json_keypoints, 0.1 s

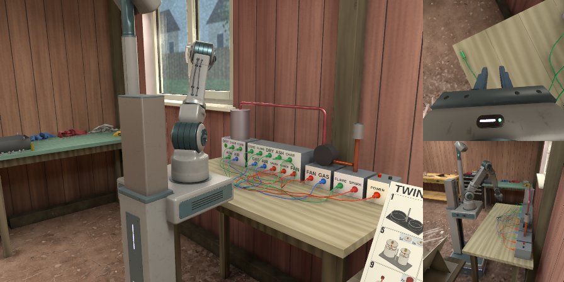R 389 374 122, 24 43 -87, 88 -47 1, 26. Base. Camera -765 -890 522, 71 67 -19, 68 -73 -2
{"arm": {"points": [360.3, 321.9, 226.0, 368.7, 384.8, 121.6, 409.5, 363.4, 122.1]}, "base": [0.0, 0.0, 0.000]}

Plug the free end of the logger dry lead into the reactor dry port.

{"arm": {"points": [336.7, 362.2, 208.8, 334.6, 425.6, 104.4, 378.3, 411.1, 104.9]}, "base": [-0.1, 0.0, 0.000]}
